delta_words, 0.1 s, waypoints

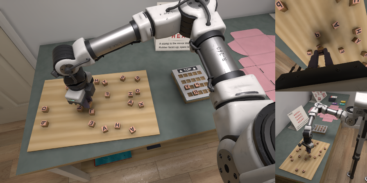R -194 527 310, -1 100 0, 18 0 98, 19. Base. Camera 612, 0 83 56, 100 0 0

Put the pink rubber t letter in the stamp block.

R right 88 down 1 away 14 tipnear 1 ccw 5 close 19 B499500500
